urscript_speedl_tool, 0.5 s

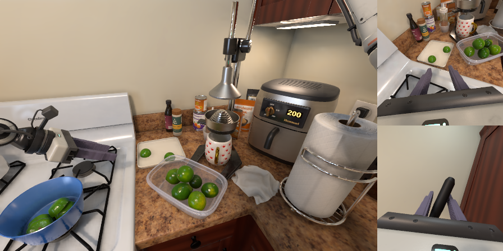R 194 -231 618, -27 -31 91, 96 -18 23, 44. L -280 341 428, 56 63 53, 69 -1 -72, 55. Base. Head 0 29. Camera 1378, 0 48 88, 100 0 0

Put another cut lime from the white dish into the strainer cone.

speedl(in_tool([0.000, 0.000, 0.000, 0.00, 0.00, 0.00]), a=5) # right
rq_move(167) # right
speedl(in_tool([0.045, -0.086, 0.192, -0.13, 0.02, 0.10]), a=5) # left
rq_move(145) # left
set_base([0.000, 0.000, 0.000])
set_head([0.00, 0.00])
